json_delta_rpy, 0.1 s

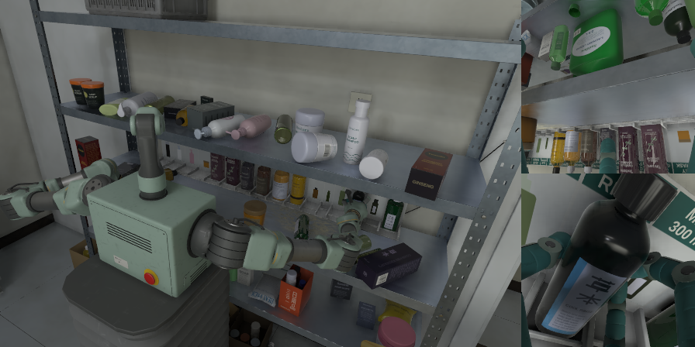R 813 -413 1062, 100 -2 -9, -2 -100 0, 39, tips 0 -43 146, 10 17 140, -11 17 140. L 326 394 1026, 46 -24 -85, 2 96 -27, 142, tips 0 82 147, 71 -41 147, -71 -41 147. Base. Camera -475 -539 1766, 81 39 -44, 46 -89 5

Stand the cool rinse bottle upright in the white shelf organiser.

{"right": {"grip": 0.17, "thumb": {"thumb_x": 0.0, "thumb_y": -18.0, "thumb_z": 9.0}, "index": {"index_x": 6.0, "index_y": 11.0, "index_z": 6.0}, "middle": {"middle_x": -8.0, "middle_y": 11.0, "middle_z": 8.0}}}
